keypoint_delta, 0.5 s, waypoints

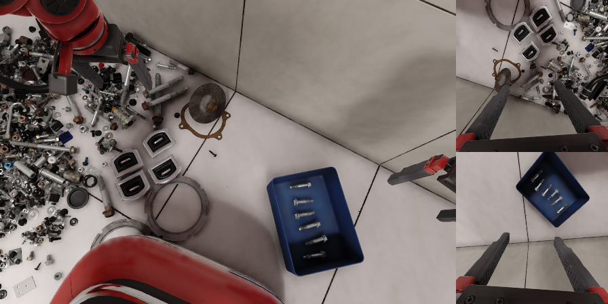R 318 439 60, 3 100 3, -77 1 64, 80. L -182 452 269, 2 100 7, -100 2 4, 80. Camera 728, 2 96 29, 100 -2 0

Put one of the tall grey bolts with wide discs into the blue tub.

R581501412489500485535499526 L494532546547502498467490554
